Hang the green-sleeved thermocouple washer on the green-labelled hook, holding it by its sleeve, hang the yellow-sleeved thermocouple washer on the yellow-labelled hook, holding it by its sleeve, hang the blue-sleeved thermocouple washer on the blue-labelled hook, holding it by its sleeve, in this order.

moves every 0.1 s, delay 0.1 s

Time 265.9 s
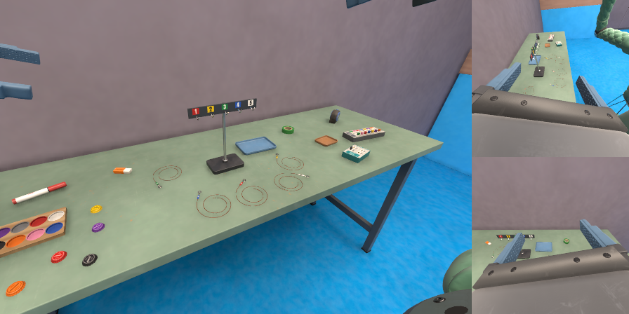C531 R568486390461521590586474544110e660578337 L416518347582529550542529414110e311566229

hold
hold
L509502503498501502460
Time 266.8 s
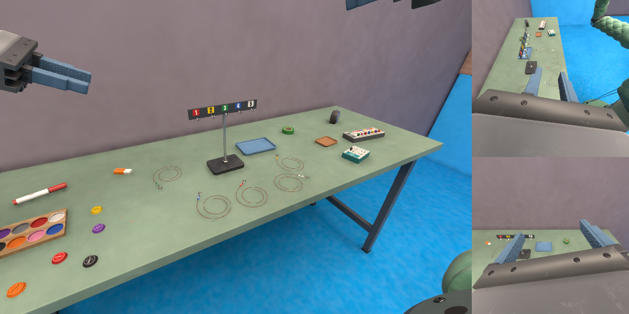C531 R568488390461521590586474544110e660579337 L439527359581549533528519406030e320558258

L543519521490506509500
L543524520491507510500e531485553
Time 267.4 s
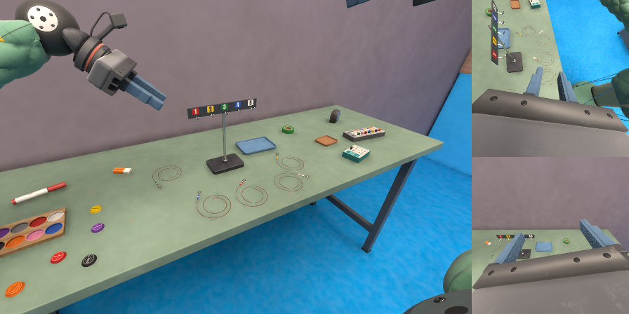C531 R568486389461521590586474544110e660577337 L463541372572569511511505401030e339549288

L521519510496504506500
L511508504499502504500
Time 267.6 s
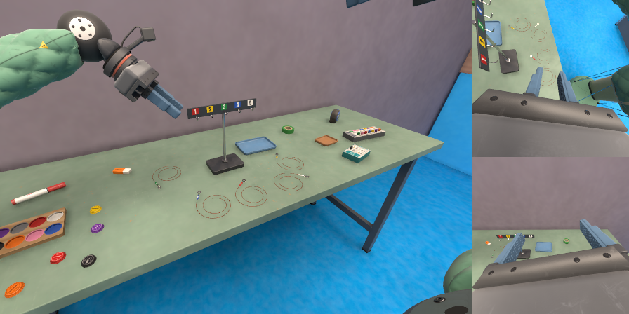C531 R568486389461521590586474544110e660577336 L469546375568573505506501400030e343548294

hold
L499498498
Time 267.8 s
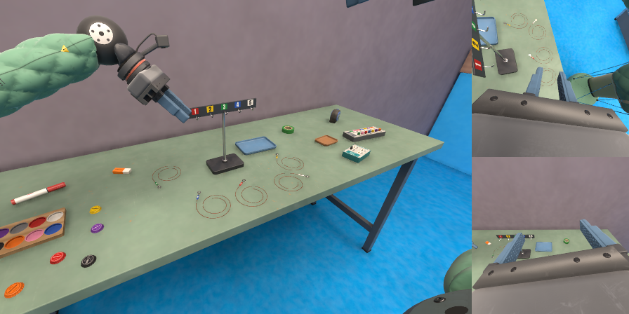C531 R568486389461521590586474544110e660577336 L471548376567574504505500400030e344548294

L499499499500500500500
hold
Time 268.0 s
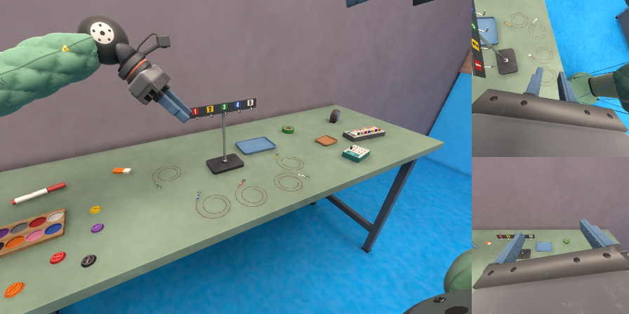C531 R568486389461521590586474544110e660577336 L471548376567574504505500400030e345548295

L497504500500502503500
L492510501501505507500
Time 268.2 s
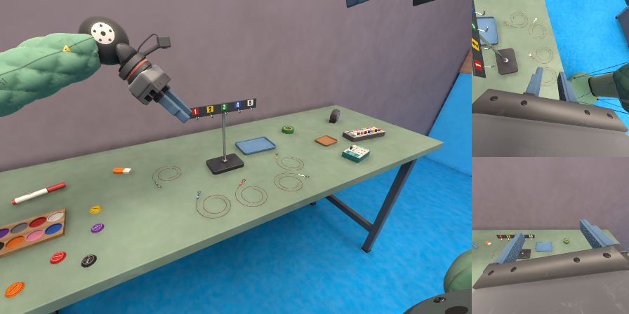C531 R568486389461521590586474544110e660577336 L471548376566575503505500400030e345548295

L488517503502508511500
L484522505503510514500
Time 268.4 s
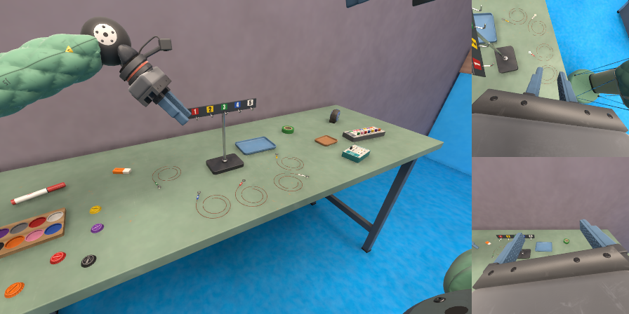C531 R568486389461521590586474544110e660577336 L468553377560580500498502400030e346547296

R500498498 L483525505503511515500
L482525505503511516500e510492509
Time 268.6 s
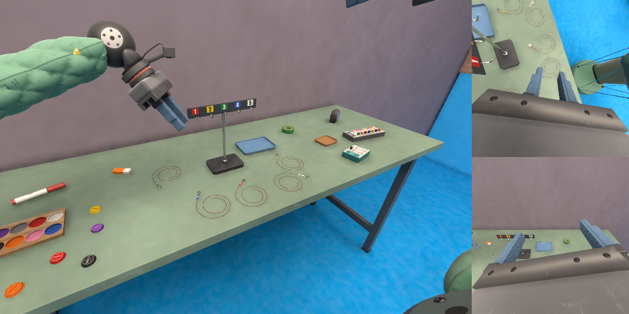C531 R568486389461521590586474544110e660577336 L465558378551586498490503401030e347545297

L482525506503511516500e511489509
L483524506503511516500
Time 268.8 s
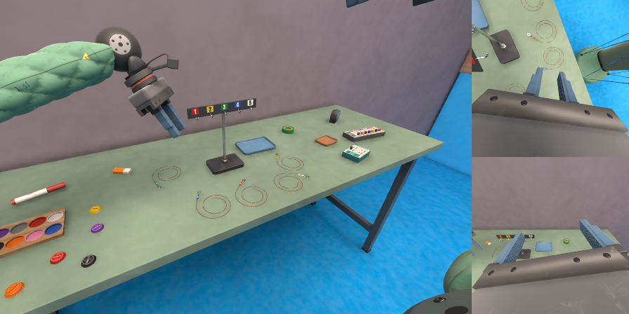C531 R568486389461521590586474544110e660577336 L461564380540592496481504402030e349543298

L482524506503511516500
R499498498 L482523507504511515500
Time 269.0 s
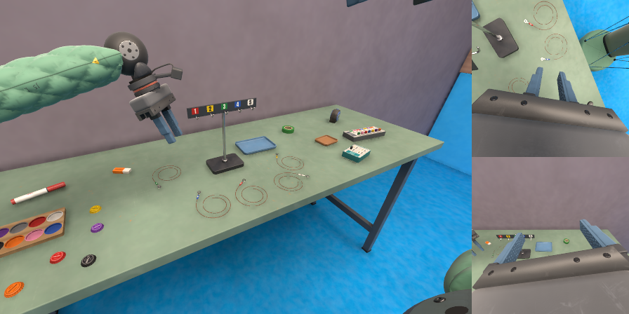C531 R568486389461521590586474544110e661576336 L458568381532595495475503403030e350540300

L481524507504512516500
L482524506504511516500
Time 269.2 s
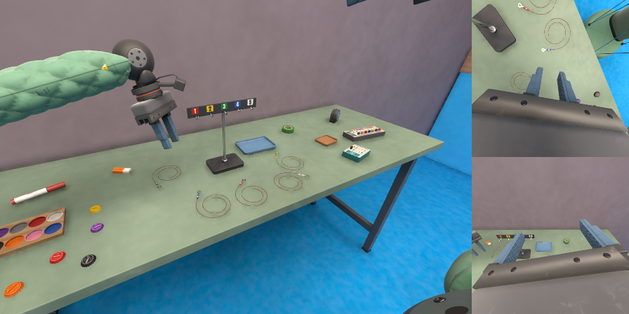C531 R568486389461521590586474544110e661576336 L453575383518598496464502407030e352539301

L483523507506511515500
L483522508508511513500
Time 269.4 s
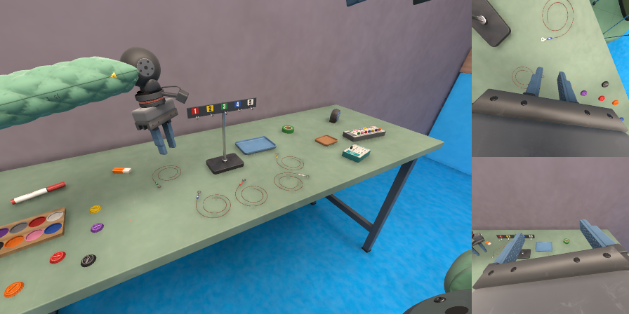C531 R568486389461521590586474544110e661576336 L450579385509600497459501409030e353538301

L483522509509511513500
L483522509510511513500
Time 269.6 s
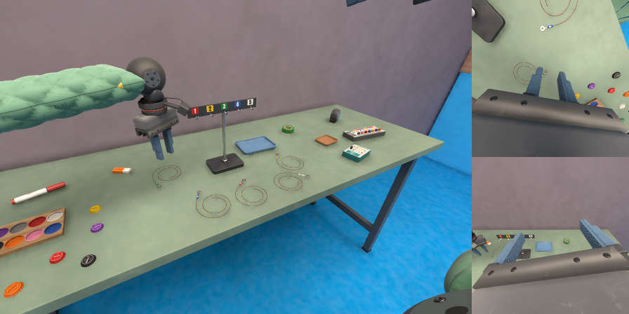C531 R568486389461521590586474544110e660576336 L447584387500600503451502413030e353538301

L484522509510511513500
L483522510510511512500
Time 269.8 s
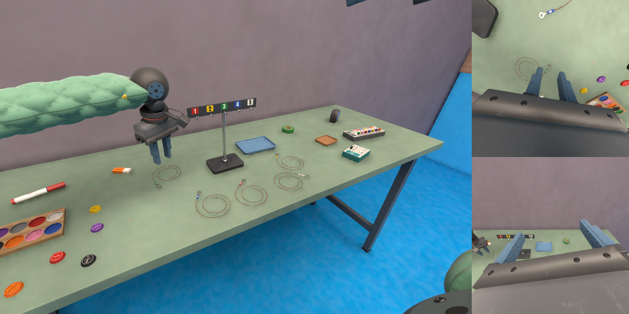C531 R568486389461521590586474544110e661576336 L443590390488599512442503419030e352538301

L483522509510511512500
L484522509510511512500
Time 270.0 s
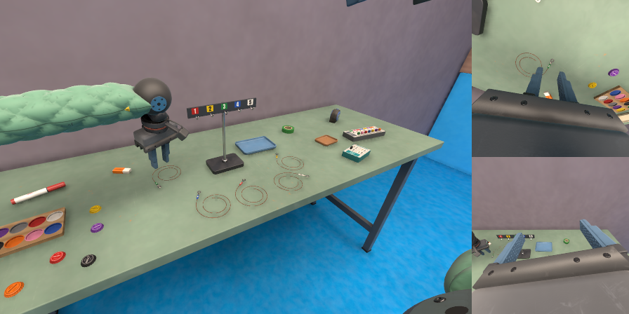C531 R568486389461521590586474544110e660576336 L439595392481596520435503424030e352538300

L485521509510512513500e501499501
L485520509510511512500
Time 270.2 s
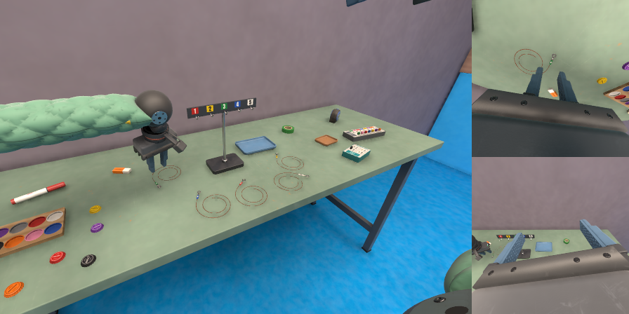C531 R568486389461521590586474544110e661576336 L436600394475592529429502430030e351538300

L487516507509509510500
L491512505506507507500
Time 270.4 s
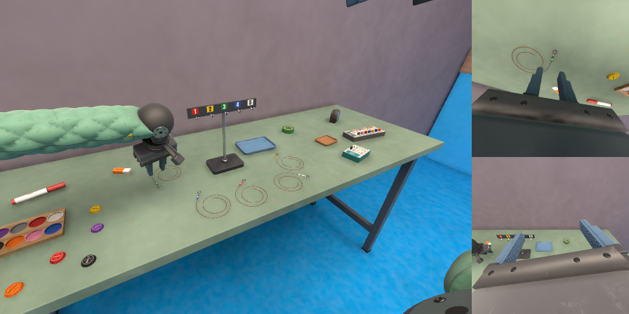C531 R568486389461521590586474544110e660577336 L433604396471589535425501434030e350538299

L495505502503504504500
hold
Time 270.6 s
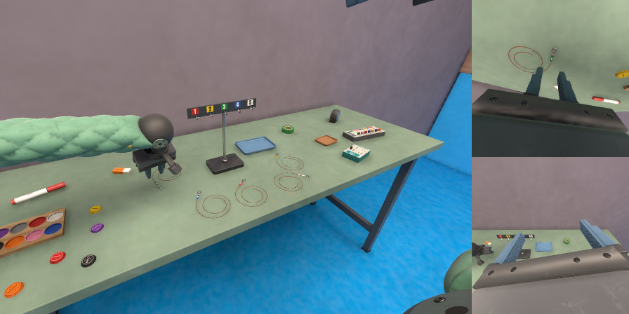C531 R568486389461521590586474544110e660577336 L432606397468586540422500438030e350538299

hold
hold
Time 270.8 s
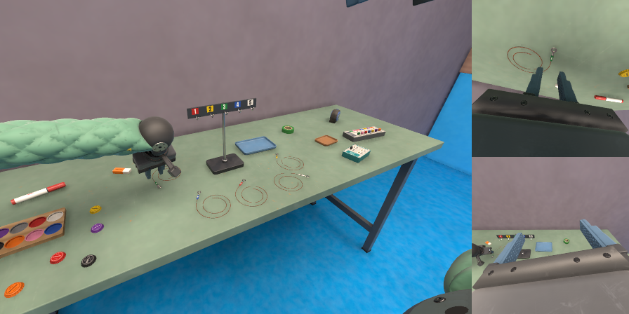C531 R568486389461521590586474544110e660577336 L432606397468586540422500438030e350538299

hold
hold
L499497498
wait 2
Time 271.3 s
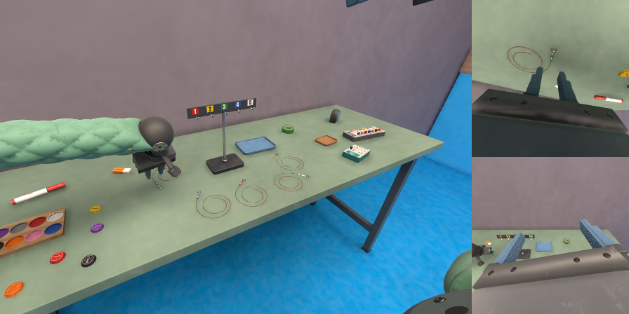C531 R568486389461521590586474544110e660577336 L432606397468586540422500438030e350538299

hold
L499504499500499500486
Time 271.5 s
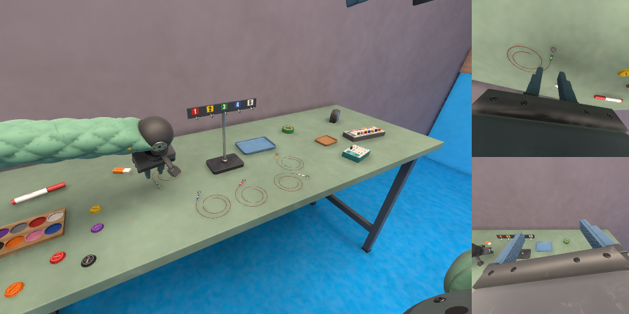C531 R568486389461521590586474544110e660577336 L432606397468586540422500438030e350538299

L498509501500498500500
L498516502500497500500
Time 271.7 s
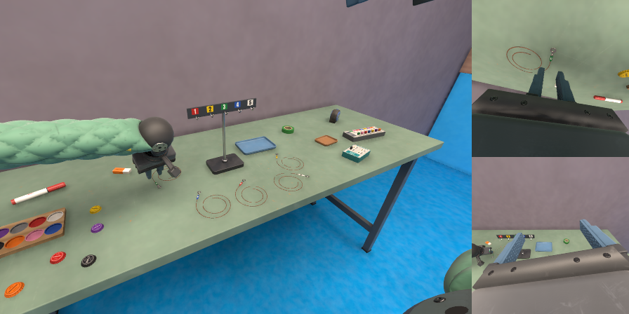C531 R568486389461521590586474544110e660577336 L431608397467586539423500436016e350539299

L498519503501497500500
L498518502501497500500
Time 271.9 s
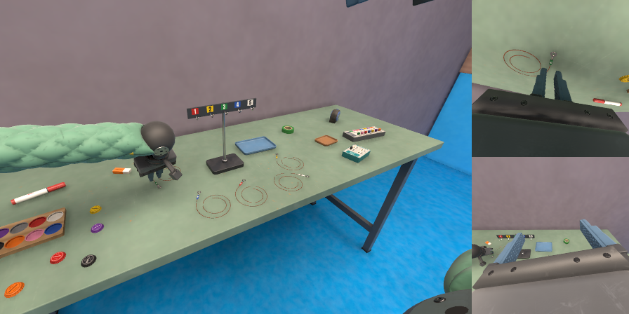C531 R568486389461521590586474544110e660577336 L431612398467586539424500435016e351541300

L498512502
L498507501
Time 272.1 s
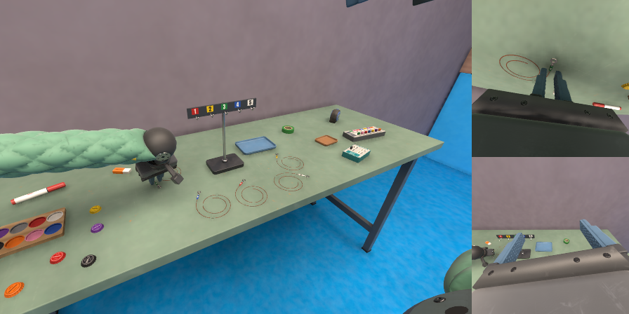C531 R568486389461521590586474544110e660577336 L431615399466586539425500434016e351543301

L499504500
hold
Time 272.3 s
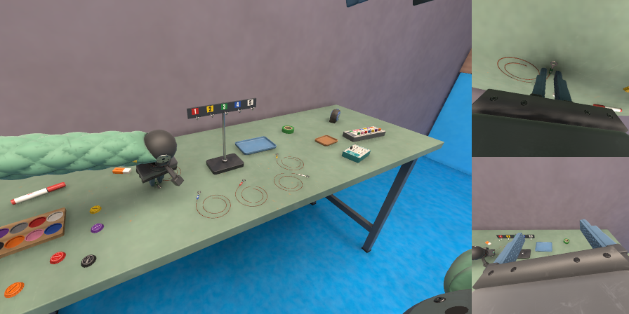C531 R568486389461521590586474544110e660577336 L430616399466586539425500434017e351543301

L499502499500500500484
hold
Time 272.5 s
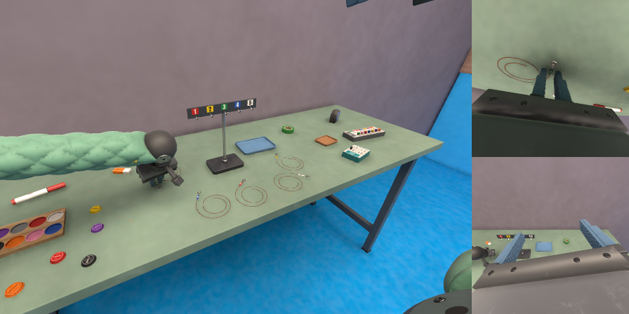C531 R568486389461521590586474544110e660577336 L430616399466586539425500434016e351544301

hold
hold
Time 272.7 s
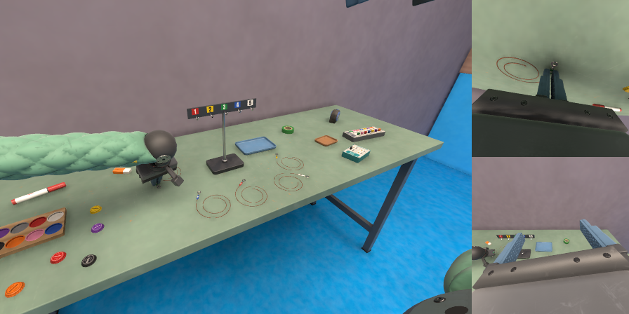C531 R568486389461521590586474544110e660577337 L430616399466586539425500434005e351544302

L500501499
L501496499
L501489498
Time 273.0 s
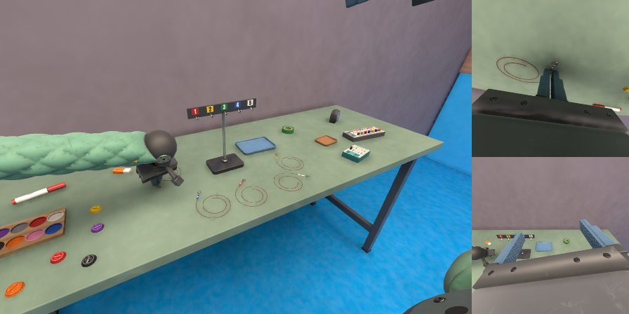C531 R568486390461521590586474544110e660577336 L430616399466586539425500434005e352543301

L501479496
L502473494
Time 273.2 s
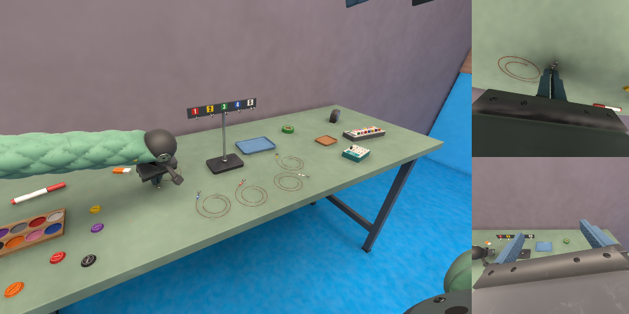C531 R568486389461521590586474544110e660577336 L431614399466586539425500434005e351541300

L502475495
L501482496
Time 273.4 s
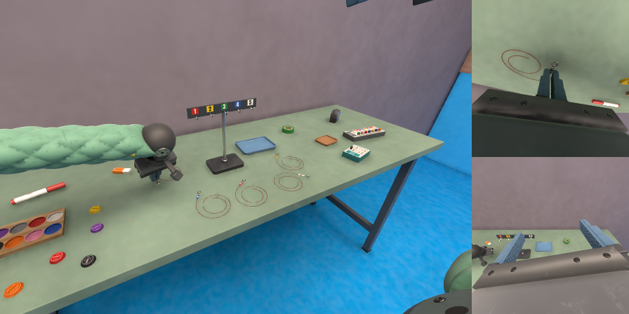C531 R568486389461521590586474544110e660577336 L431607398466586539425500434005e351539300

L500490497
hold
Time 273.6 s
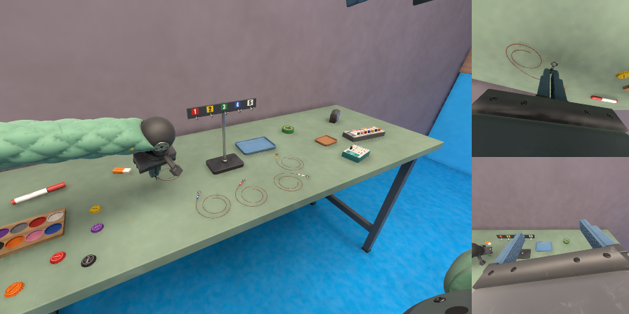C531 R568486389461521590586474544110e660577336 L431605397466586539425500434005e351537300

hold
hold
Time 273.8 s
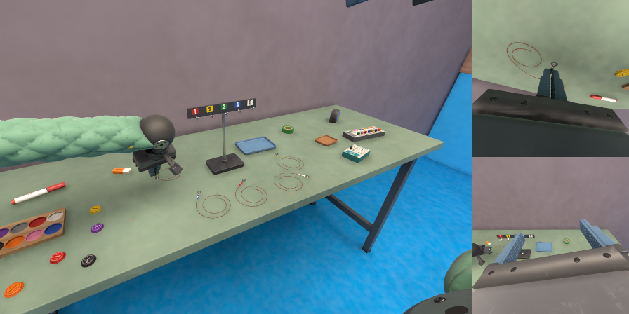C531 R568486389461521590586474544110e660577336 L431605397466586539425500434005e351537299

L503496498500496499500
L507494497500492497500
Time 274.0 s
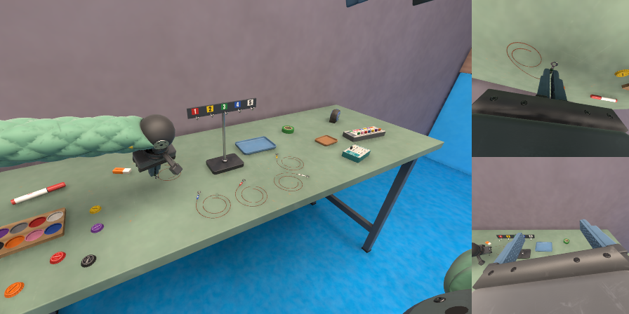C531 R568486389461521590586474544110e660577336 L431605397466586539425500433005e351537300

L511491495500487495500
L514489494500484494500
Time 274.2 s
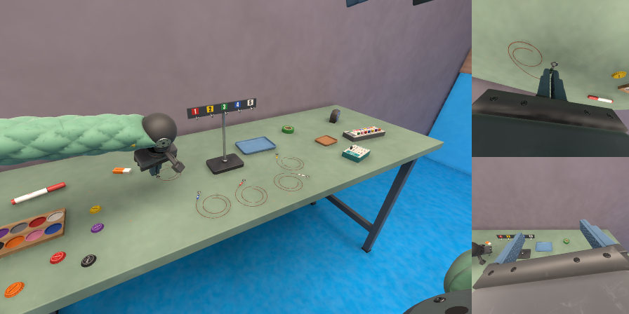C531 R568486389461521590586474544110e660577336 L433604397466587536431502428005e353538302

L515488493500482493500
L516487493500482493500
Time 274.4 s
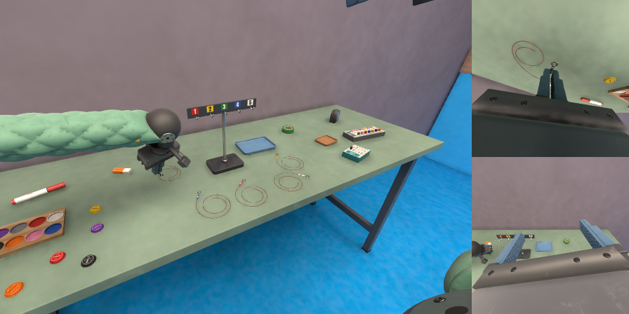C531 R568486389461521590586474544110e660577336 L437601396465588532440505420005e355538303

L516488493500482493500
L516487494500482493500
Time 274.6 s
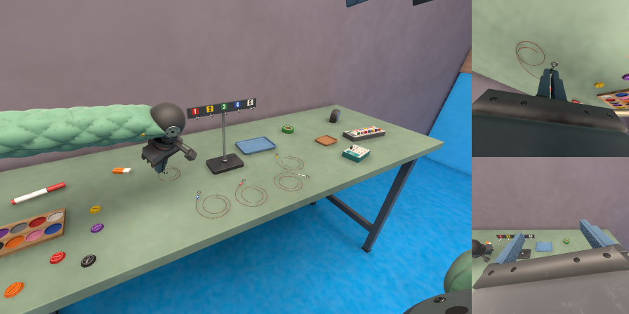C531 R568486389461521590586474544110e660577336 L441598394466591526455509411005e357538305

L516488494500482493500
L517487493500481493500
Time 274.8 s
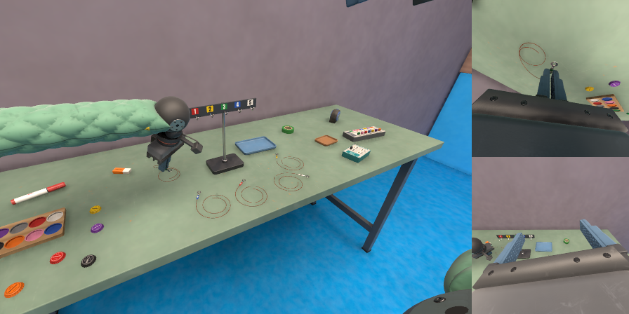C531 R568486389461521590586474544110e660577336 L443596393467592522465510407005e359538307

L516488493500481493500
L516487494500482493500
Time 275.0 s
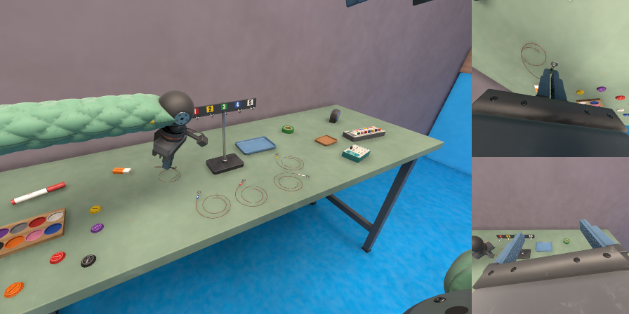C531 R568486389461521590586474544110e660576336 L447594392469593518479512403005e361539309

L517488494500483493500
L517487493500482493500e512500509
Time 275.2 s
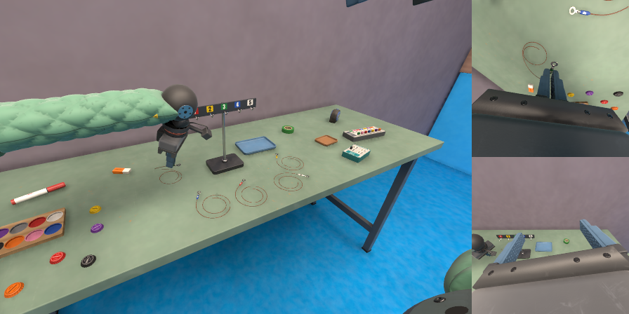C531 R568486389461521590586474544110e660576336 L452591391473595513495512401005e363539310

L517488493500481493500e513486507
L517487494500482493500e513482506
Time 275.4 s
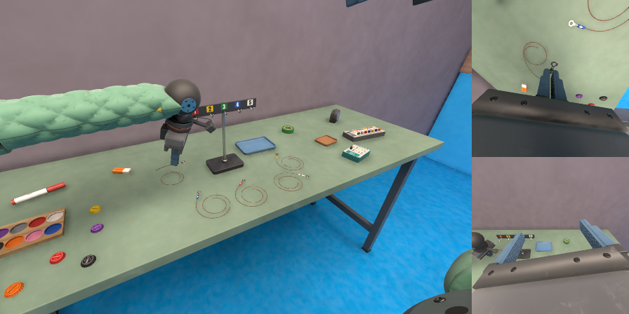C531 R568486389461521590586474544110e660577336 L454590390475596510506512401005e365537311

L518487494500482493500e511492506
L517488494500482493500e510502507
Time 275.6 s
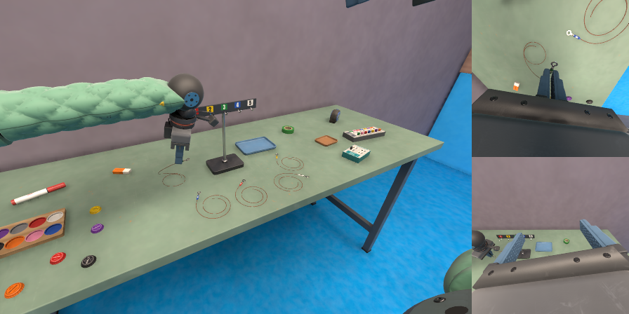C531 R568487389461521590586474544110e660577336 L459587389480598507523511403005e367534312

L516487496500482492500e509504507
L516487496500482492500
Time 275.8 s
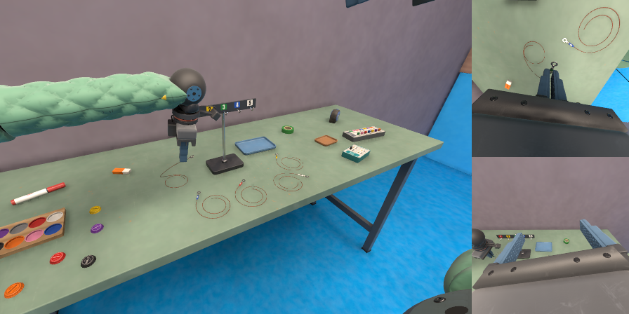C531 R568486389461521590586474544110e660576336 L462585388483598505534510406005e368534312

L517488497500482493500
L517489498500482493500
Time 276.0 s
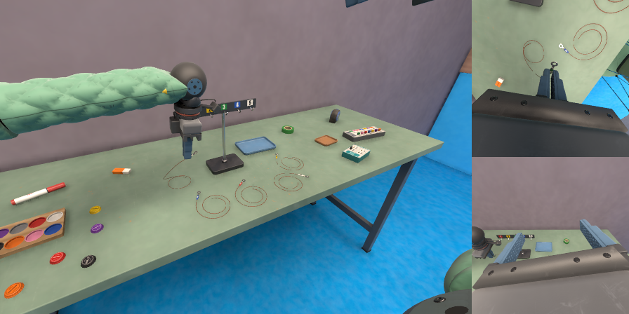C531 R568486389461521590586474544110e660577336 L465583387488599503546508412005e369534313

L517488499500482493500
L516488500500482493500
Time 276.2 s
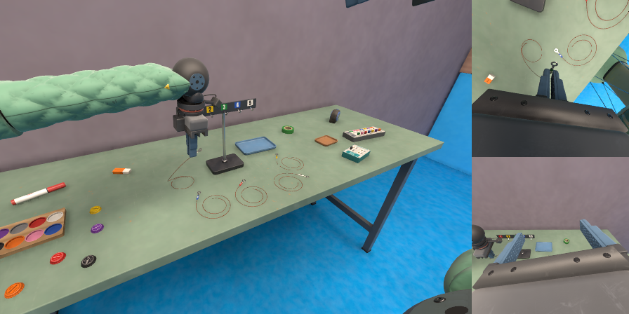C531 R568487389461521590586474544110e660577336 L469580388493600501558505419005e370534314

L516488502501482494500
L515488503503482496500
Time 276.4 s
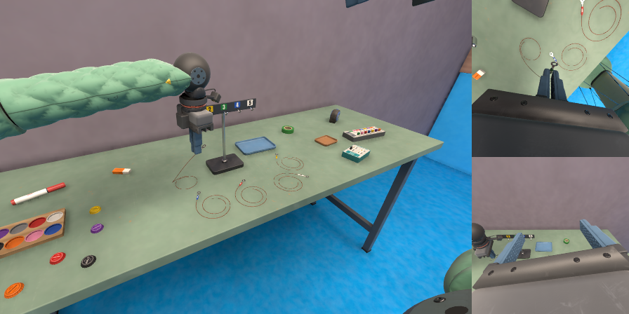C531 R568487389461521590586474544110e660577336 L472578388498600501569502427005e371534315

L515489504505482497500
L514490505506482498500
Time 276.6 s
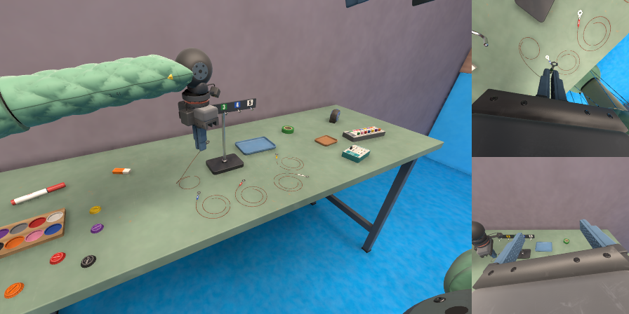C531 R568486389461521590586474544110e660577336 L476576389500600503578502437005e373533315

L514489507507481499500
L513489508507482499500
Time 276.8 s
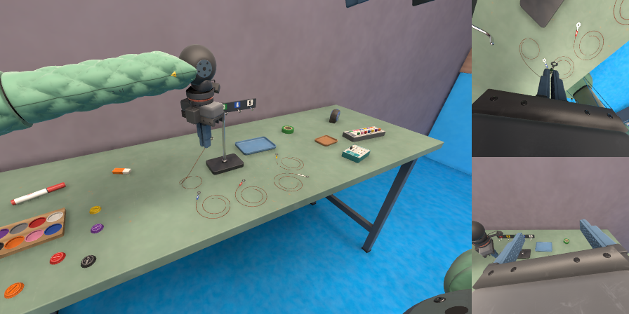C531 R568486389461521590586474544110e660577336 L479574391500600507586503449005e375531316

L513489508507482499500
L512490509507482499500
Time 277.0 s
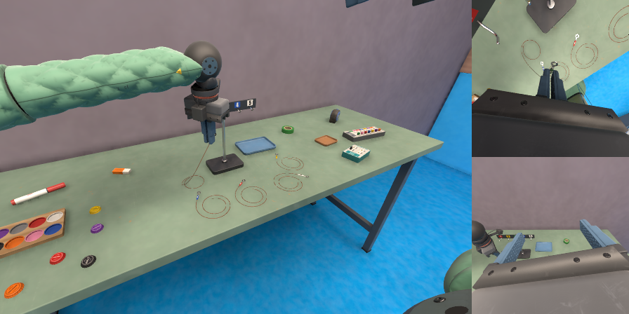C531 R568487389461521590586474544110e660577336 L482572393500599512592505461005e377529317

L512489510507481499500
L512490511507482499500
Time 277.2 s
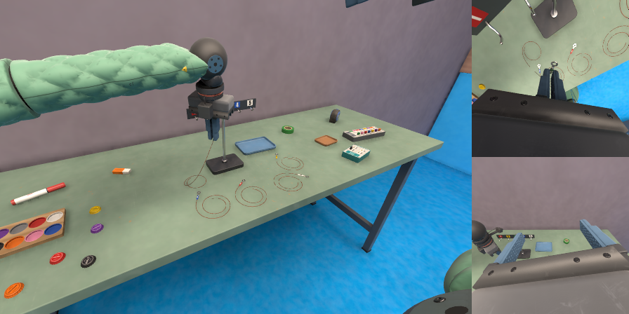C531 R568487389461521590586474544110e660577336 L484570395498599517596506474005e380526318

L512490511507482499500
L512490510507482499500
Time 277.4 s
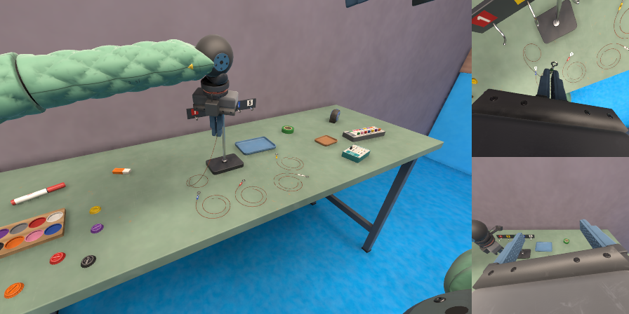C531 R568486389461521590586474544110e660577336 L487569398496598521599506488005e383524319

L511489510506482499500
L511490511506482499500
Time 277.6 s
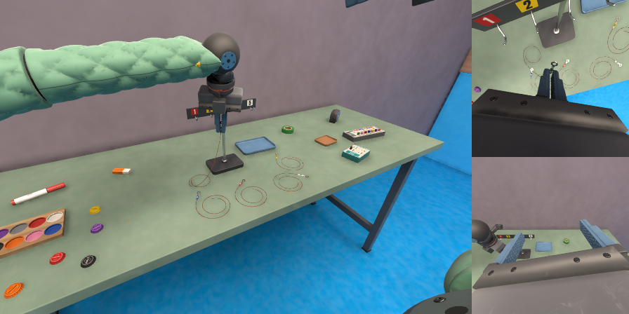C531 R567486389461521590586474544110e660576336 L490566401493596526600506505005e386521320

L511490511507481499500
L512490511507482499500
